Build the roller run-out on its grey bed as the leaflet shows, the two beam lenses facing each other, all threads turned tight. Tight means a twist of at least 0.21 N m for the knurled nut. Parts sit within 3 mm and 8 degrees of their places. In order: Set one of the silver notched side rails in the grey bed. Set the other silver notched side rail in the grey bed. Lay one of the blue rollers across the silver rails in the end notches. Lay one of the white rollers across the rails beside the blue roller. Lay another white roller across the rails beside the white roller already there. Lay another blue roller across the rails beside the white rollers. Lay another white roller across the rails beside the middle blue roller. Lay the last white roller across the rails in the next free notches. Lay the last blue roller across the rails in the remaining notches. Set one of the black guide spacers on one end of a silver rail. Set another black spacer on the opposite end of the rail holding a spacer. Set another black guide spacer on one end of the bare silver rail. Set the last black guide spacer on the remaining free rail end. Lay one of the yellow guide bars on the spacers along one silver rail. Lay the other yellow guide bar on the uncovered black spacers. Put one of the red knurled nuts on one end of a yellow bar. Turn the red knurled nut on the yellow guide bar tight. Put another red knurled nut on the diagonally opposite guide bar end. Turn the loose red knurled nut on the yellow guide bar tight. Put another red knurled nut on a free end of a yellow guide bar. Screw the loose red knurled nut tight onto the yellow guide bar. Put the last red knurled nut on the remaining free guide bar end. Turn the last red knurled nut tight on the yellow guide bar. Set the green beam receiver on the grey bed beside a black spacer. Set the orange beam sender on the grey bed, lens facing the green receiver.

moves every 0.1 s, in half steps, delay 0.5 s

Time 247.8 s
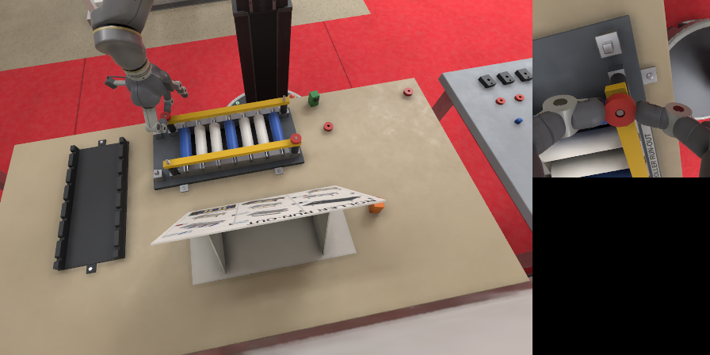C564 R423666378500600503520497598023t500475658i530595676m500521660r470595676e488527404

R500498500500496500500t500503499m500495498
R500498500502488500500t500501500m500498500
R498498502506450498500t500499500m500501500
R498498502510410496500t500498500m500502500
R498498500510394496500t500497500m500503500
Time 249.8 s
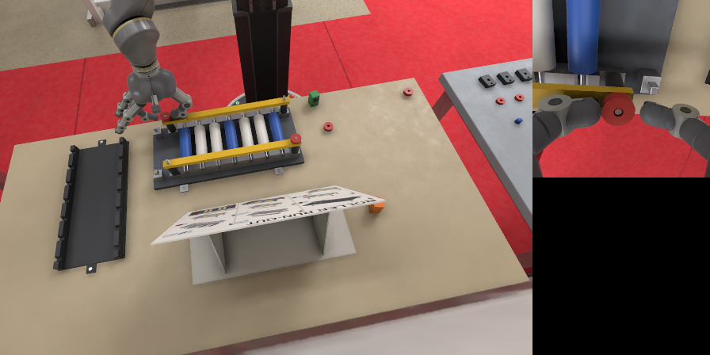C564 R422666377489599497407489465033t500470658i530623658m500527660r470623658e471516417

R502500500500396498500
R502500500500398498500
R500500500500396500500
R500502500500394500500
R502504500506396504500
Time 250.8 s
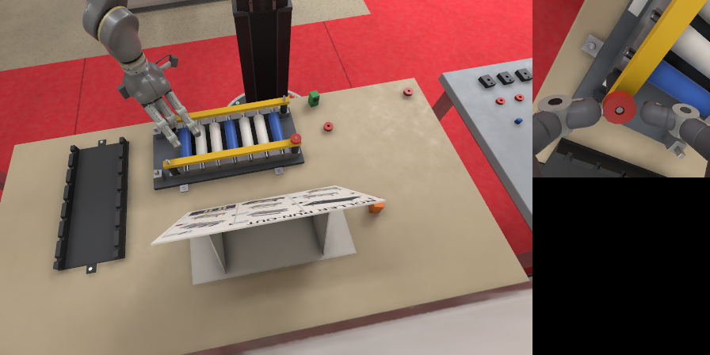C564 R423666377506600495580492440033t500470658i530625657m500527660r470624657e436520440

hold
R500500500500500500500
R500500500500502500500t500505500m500495500
R500500500500506502500
R500500500502508502500t500505500m500495500
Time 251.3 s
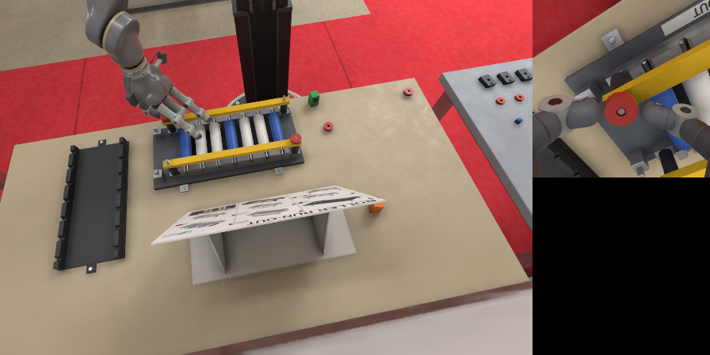C564 R423666377504600498593496463033t500470658i530625657m500527660r470624657e436521439

R500500500502510500500t500500499m500497500
R500500500500534500500t500500499i500499501m500497499r500499501
R500500500500576500500t500503498i500495504m500493497r500494505
R500500500500604500500t500505497i500491507m500490495r500493506
R498500500500614500500i500492506r500492506
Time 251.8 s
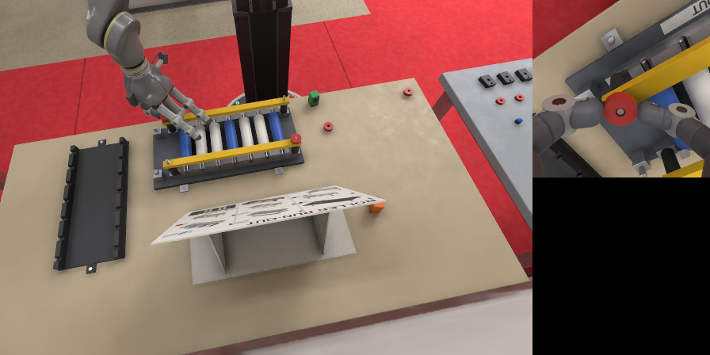C564 R423666377503600499592497461026t500474658i530625657m500523660r470624657e437520438

R498500500500614500500t500507498i500492506m500490496r500492506
R498498500500614502500i500492505r500492506
R500498500500614500500i500492505r500492505
R500500500500614500500t500506498i500492505r500492505
R500500500500614500500t500505498i500492505m500492496r500492505
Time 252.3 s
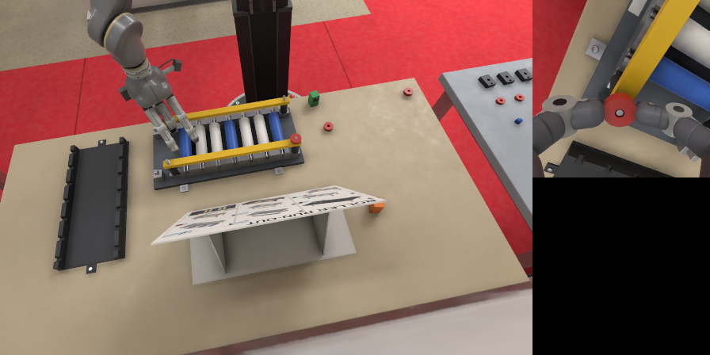C564 R423667377502600498551497414023t500474657i530618662m500521659r470618662e442519435

R500500500500614500500i500492505r500492505
R500500500500614500500i500491504m500493497r500492504
R500500500500612500500t500504498i500493503r500494503
R500500500502612500500i500495502r500495502
R500500500502614500500m500494497r500496502
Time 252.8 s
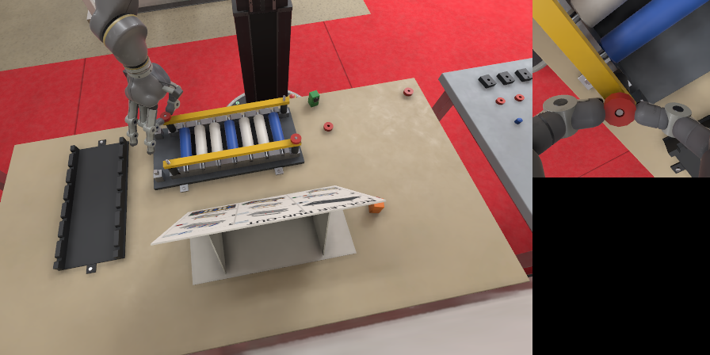C564 R423667377499600497445497416023t500475657i530606670m500521660r470606670e453516427

R500500500500614500500i500498501
R500500500500614500500
R500500500500614500500e539516471
R500500500502612500500
R500500500502614500500
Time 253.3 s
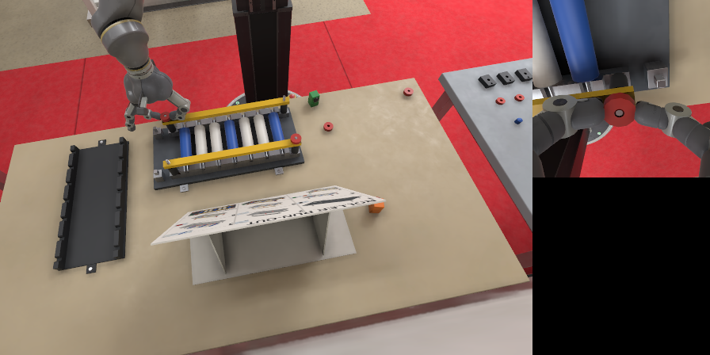C564 R423666378498600500401498511023t500474658i530596675m500521660r470597675e466517418

R500500498500614500500
R500500498500614500500
R500500500502614500500e537528473
R500500500502588500500m500492496
R498500500500540500500
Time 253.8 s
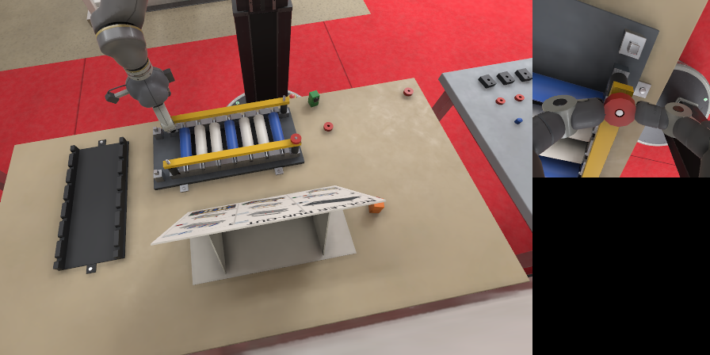C564 R423666378499600502465497594023t500474657i530595676m500521660r470594677e478521410

Rm500491496
hold
Rt500504499
Rt500502499m500495498
R500498502500496498500t500499500m500499500
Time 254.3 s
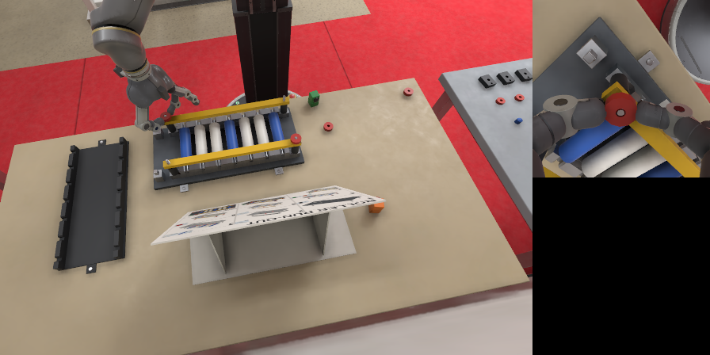C564 R424667377501600502556498583023t500475657i530595676m500522660r470594677e488528403

R500498502504470498500t500498500m500501500
R498498502508426496500t500497500m500502500
R498498502510398496500t500496500m500504499
R498500502510392498500
R500500500508394500500
R500498500504396502500t500499500i500510495m500501500r500510495
R500500502500396500500i500517491r500517491
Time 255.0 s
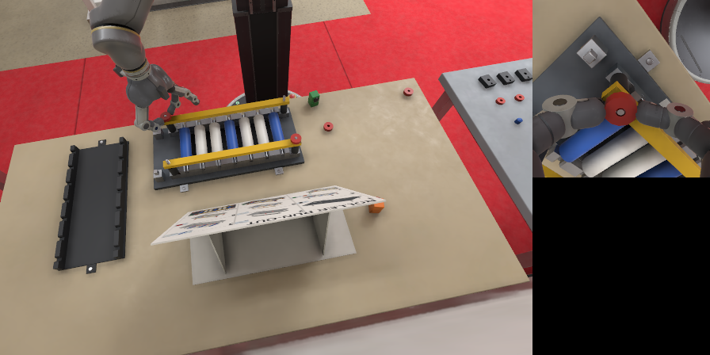C564 R423666377501600503549497587026t500474658i530595676m500523661r470594677e488528403

R500500502500396500500i500517490r500523486
R498498500500396500500t500501500i500516489
R500500500500396500500i500513491r500511491
R500500500500396500500i500509493r500507494
R498500498500396500500i500506495r500506495
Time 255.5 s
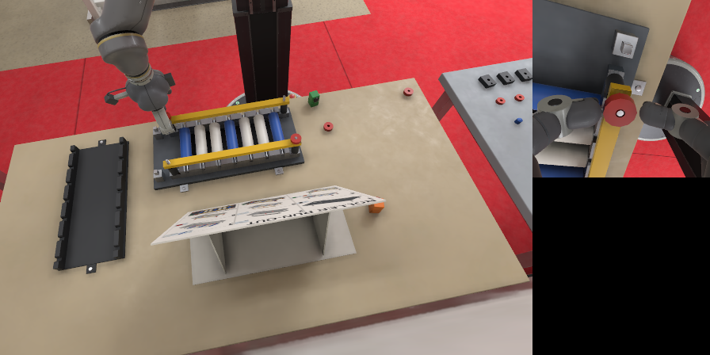C564 R423666378494599509444489582033t500470657i530600674m500526660r470600674e481522409

R500498498500396498500e436484546
R500498500500396498500i500503497r500501499
R498500500500396500500
R500500500500396500500
R502500500500396498500t500500501i500503497
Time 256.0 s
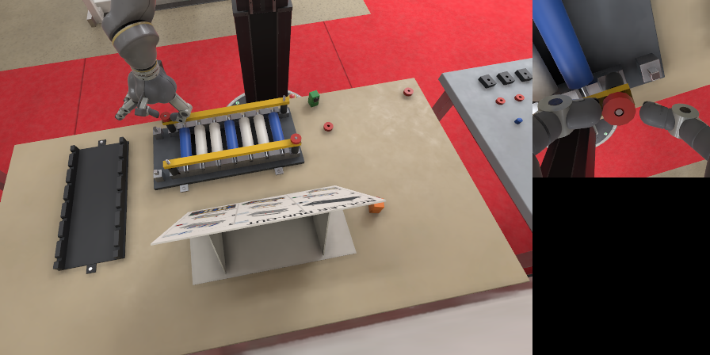C564 R423666377489599501401489505032t500471657i530622659m500526660r470621660e472517416

R500500500500396498500i500503497
R500500500500396498500i500503497
R502500500500396498500i500503497
R500500500500396498500
R500500500500396500500
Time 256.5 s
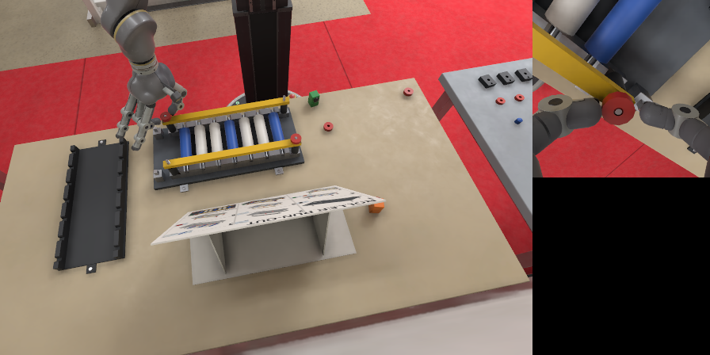C564 R423666377494599491452489413032t500471657i530619662m500526660r470624658e453514430

R502502500502396502500
R502504500506396508500i500506495
R502504500508420508500
R500502500504462504500
Ri500505496
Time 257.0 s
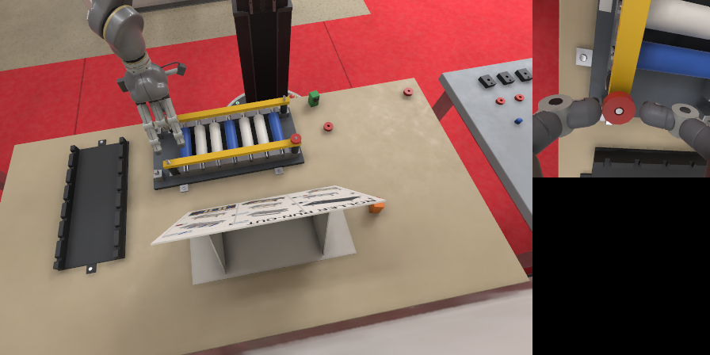C564 R423666377504599491540490409032t500471658i530616665m500526660r470624657e439518439

R500500502i500505496
Ri500505496
R502500500502504502500t500505500i500504496m500496501
R500500500502506504500
R500500498500508502500m500495500
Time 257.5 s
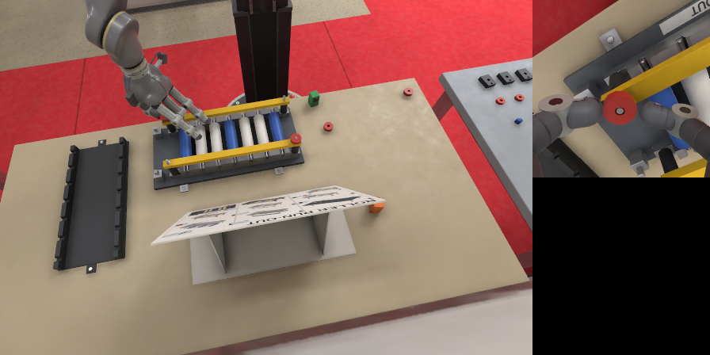C564 R423666377504600498593495464032t500471658i530618663m500526660r470624657e434522441

R500500500500510500500t500499499m500499499
R500500500500532500500t500501498i500498501m500496498r500498501
R500500500500574500500t500504497i500493506m500492496r500493506
R500500498500602500500t500506497i500492506m500490495r500492506e529488481
R500498500500610500500i500492506m500491496r500492506
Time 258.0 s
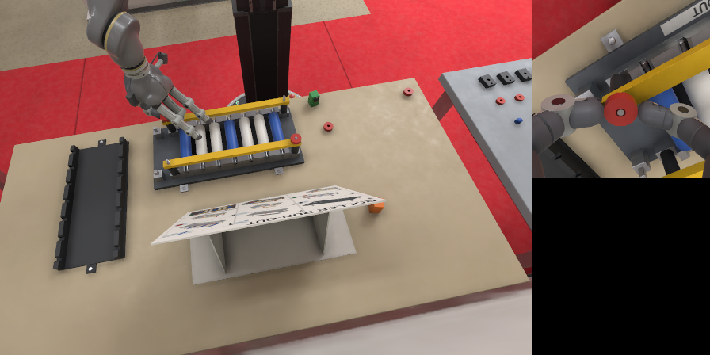C564 R423666377503600499592497461027t500474658i530623658m500524660r470624657e435521439

R498498500500612500500t500507498i500492506m500491496r500492506
R498498500500614500500i500492505r500492505
R500498500500614500500i500492505r500492505
R500498500500614500500i500492505r500492505
R500498500500614500500t500506498i500493504m500491497r500492505
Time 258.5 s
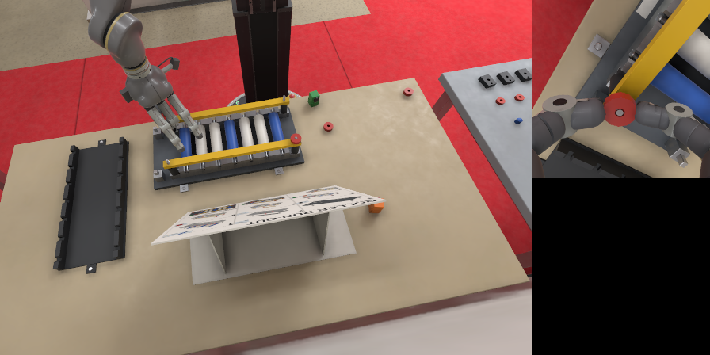C564 R423667377502600498561497421023t500474657i530619662m500521659r470619662e439519436

R500498500500614500500i500493504m500492497r500492505
R500500500500614500500t500505498i500493504r500491504
R500500500502614500500i500494503m500493497e539502471
R500500500502612500500i500494503m500494497r500495502
R500500500500614500500t500504498
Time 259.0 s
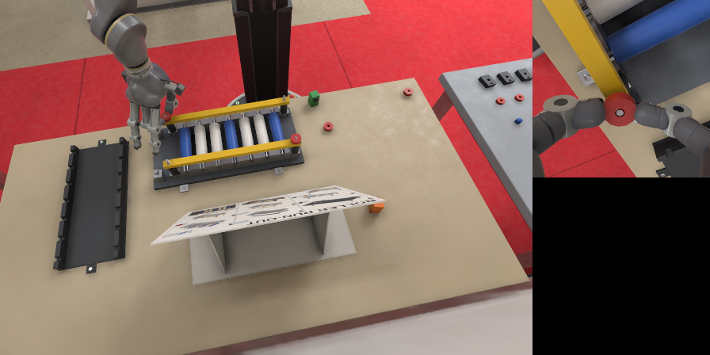C564 R423667377499600497457497410023t500475657i530607669m500521659r470607670e451516429

R500498500500614500500
R500500500500614500500
R500500500502614500500
R500498500502614500500
R500500498500614500500
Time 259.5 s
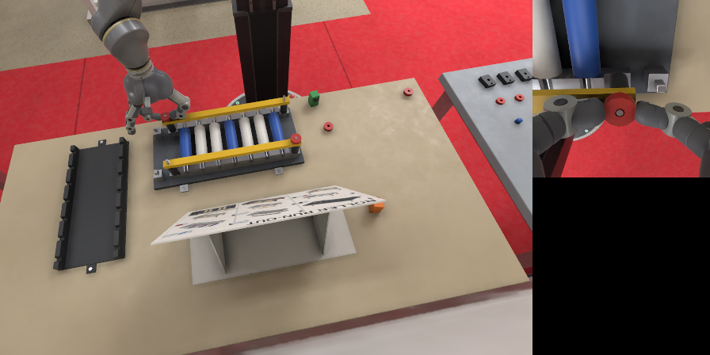C564 R423667378498600500400498498023t500475658i530597675m500521660r470595676e462517421

R500500500500614500500e537518473
R500500500502614500500
R500500500502612500500
R500498500500590500500
R500498500500546500500
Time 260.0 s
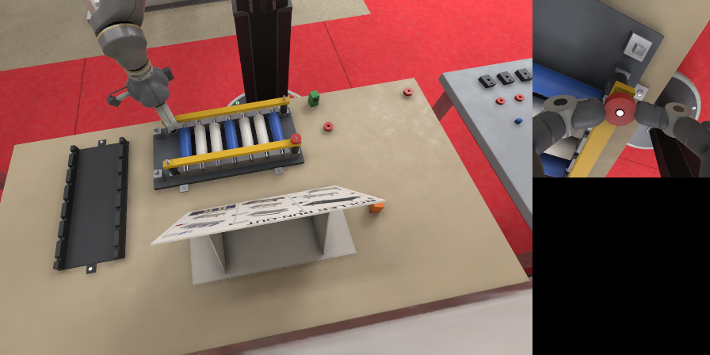C564 R423667378499600502454497589023t500474658i530595676m500521660r470594676e474520412

R498500500
hold
hold
Rt500502499m500496498
R500496502502488500500t500501500m500499500
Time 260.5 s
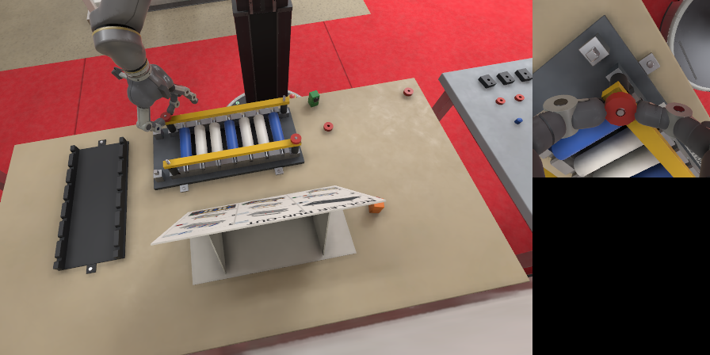C564 R424666377501600502552498585023t500475658i530595676m500522660r470594676e484526405

R500496502506448498500t500498500m500501500e482492509
R498498502510410496500t500497500m500502500
R498498502510394496500t500496500m500504500
R500498502508394498500
R500498500504394500500t500498500
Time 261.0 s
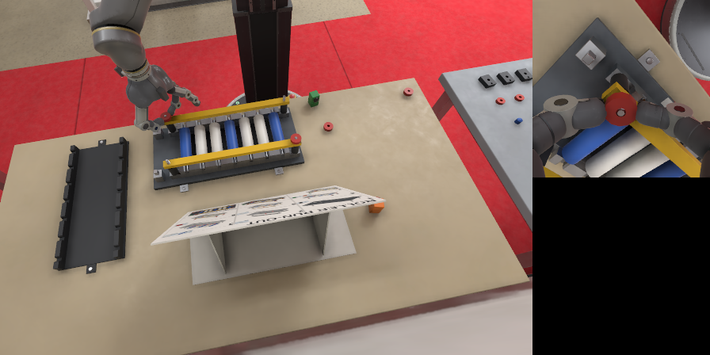C564 R424667377501600502556497583024t500475658i530595676m500522660r470594676e485526404

R500500500502394500500t500499500i500512494r500513494
R500500500500394500500i500517491r500517491
R500500500500396500500i500517490r500519488e465474535
R498500500500396500500i500516489r500516489
R498500500500396500500t500501500i500513490r500513490
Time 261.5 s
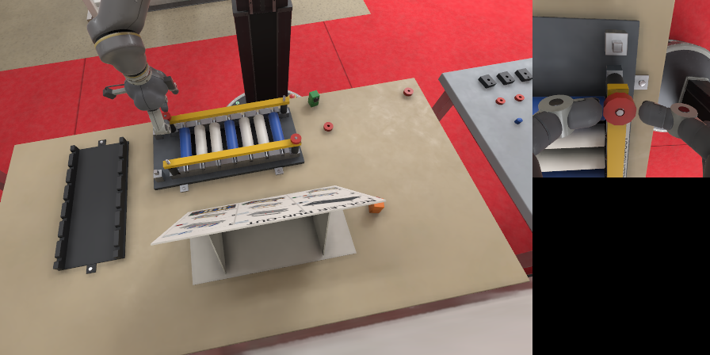C564 R423666378497599510472490595032t500471658i530595676m500526661r470594676e480524407

R500500500500396500500i500510492r500509493
R500498498498396500500
R500498500500396498500
R498500500500396498500r500501499
R500500500500396500500i500501499r500501499
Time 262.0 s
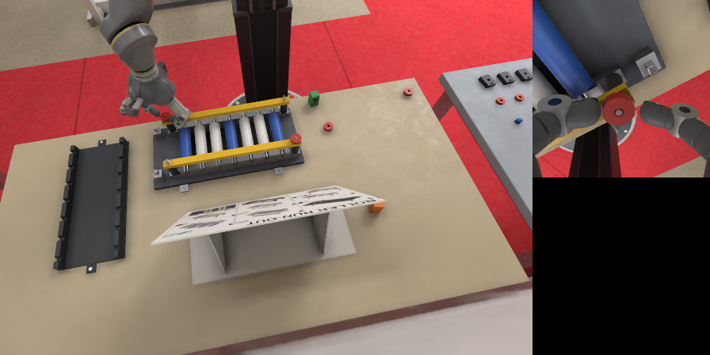C564 R422666377489599503404489525033t500470658i530617663m500526661r470617663e472518415

R500500500500396500500
R500500500500396498500
R500500500500396498500
R500500500500400498500
R502500500500400498500e436524544
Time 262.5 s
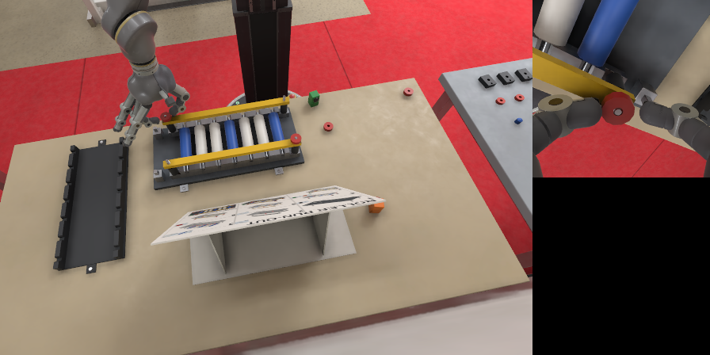C564 R423666377492599493428489431032t500471658i530624657m500526661r470624658e458514426

R502502500500400500500
R500502500500402500500
R502502500504400504500
R500502500508400508500
R502502500508432508500
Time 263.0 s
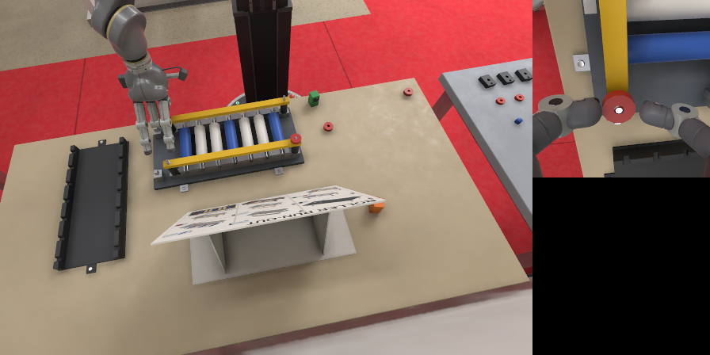C564 R423666377502599490520490403032t500471658i530625657m500526661r470624657e442516438

R502502498502474504500
hold
hold
R500500502502506500500t500503500m500497499
R500500502502510502500t500505500m500494499
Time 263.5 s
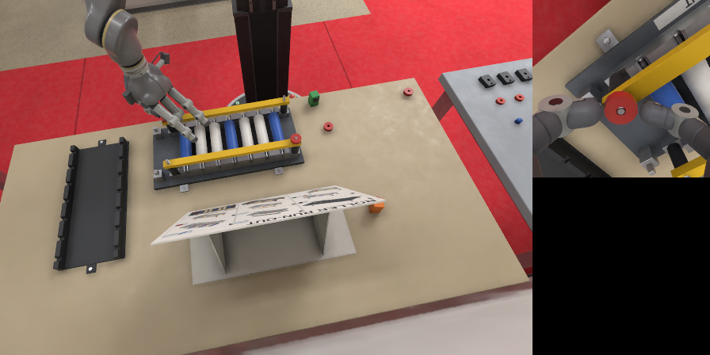C564 R423666377505600498591495458032t500471658i530625657m500526661r470624657e431523443

R500500500500510502500
R500500500500516500500t500504500
R500500500500552500500t500500499i500499501
R500500500500590500500t500502498i500495504m500494497r500495504
R500500498500606500500t500504497i500493506m500490495r500493506e529486479
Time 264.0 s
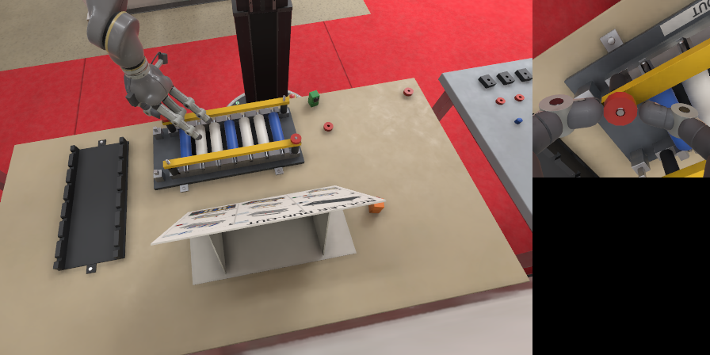C564 R423667377503600499592496461030t500472658i530625657m500525660r470624657e432523442

R498500500500608500500t500505497i500492506r500492506
R498498500500610500500t500507497i500492506m500490496r500492506
R498498500500614500500i500492506r500492506
R498498500500614500500i500492505r500492505
R500498500500612500500t500506498i500492505m500492497r500492505
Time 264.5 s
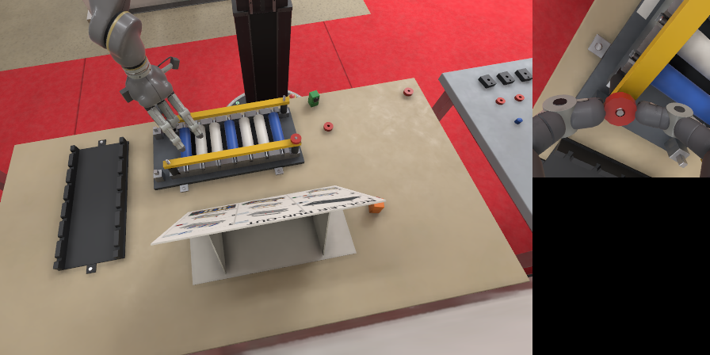C564 R423667377502600498561497421024t500474658i530622659m500521660r470622659e436521439

R500498500500614500500t500505498i500492505r500492505
R500498500500614500500i500492505m500493497r500492505
R500500500502612500500i500492504m500494497r500492505e537500471
R500500500502612500500t500504498i500491504r500491504
R500498500500614500500i500493503m500495498
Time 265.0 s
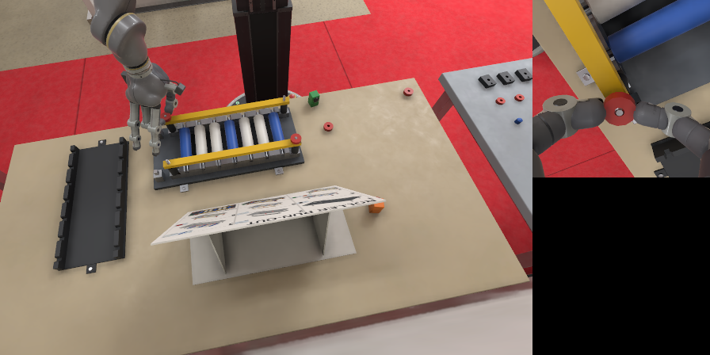C564 R423667377499600497459497409023t500475657i530609668m500520659r470610668e446517432

R500498500500614500500r500496502
R500500500500614500500
R500500500500614500500t500504499
R500498500502614500500
R500500500502614500500e537512471
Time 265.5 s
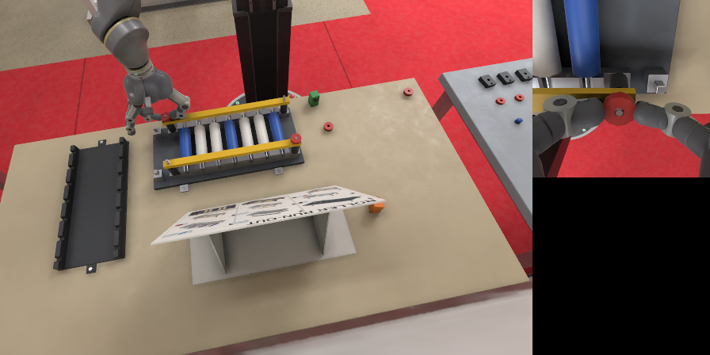C564 R423667378498600500400498496023t500474658i530597675m500520660r470597675e457516424

R500500498500614500500
R500500500500614500500i500501500r500501499
R500500500502614500500
R500500500502610500500e537520475
R500500500500574500500i500501500r500502499
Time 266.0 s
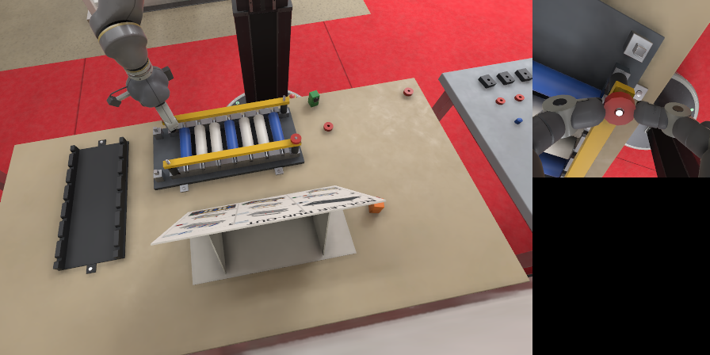C564 R423667378499600502452497588023t500474658i530595676m500521660r470595676e469519415

R500500500500528500500
hold
hold
R500500502500496500500t500502499m500495498
R500498502502488500500t500501499m500498499
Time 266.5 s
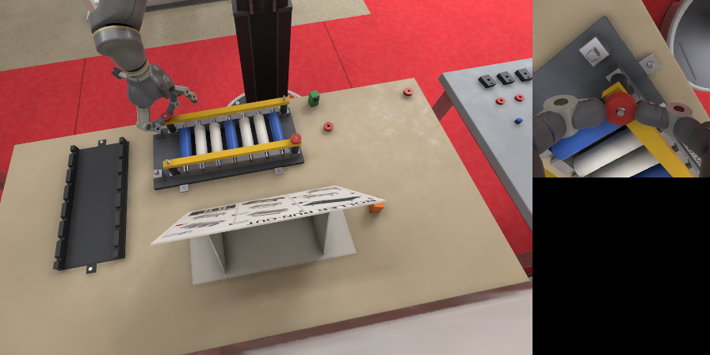C564 R423666377501600502552498585024t500475658i530596676m500522661r470596676e479523408

R500498502506450498500t500499500m500501500
R498498502510410496500t500498500m500502500
R498498500510394496500t500497500m500503500
R500498500508394498500t500496500m500504500
R502498500504394500500e479484519
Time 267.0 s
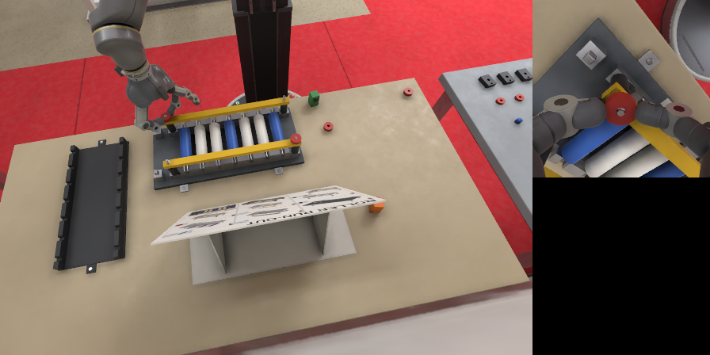C564 R423666377501600502555498583024t500475658i530597676m500522661r470597675e480524408

R500498502502396500500t500499500i500505497r500505498
R498500502500396500500i500516491m500501499r500515492
R498500500500396500500i500517490r500516490
R500500498500396500500i500516490r500516489
R500500498500396500500i500511491r500512491e459482536
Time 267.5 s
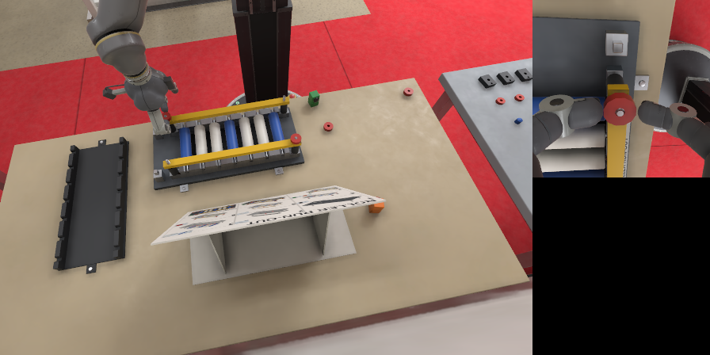C564 R423666378497599510472490595031t500471658i530597676m500526661r470597675e477522409

R500500500500394500500i500509493r500509494
R498498500498396500500r500506495
R500500500500396498500
R500500498500396498500i500503497r500502498
R500500500500396500500i500502498
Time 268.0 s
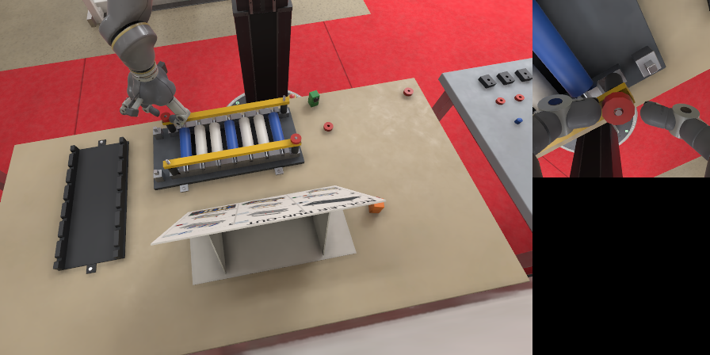C564 R423666377490599503404489526033t500470658i530617664m500527660r470615664e469517417

R500500500500396500500i500502498
R500500500500396498500i500504496
R500500500500396498500
R500500500500398498500
R502500500500400498500i500504496e436526544
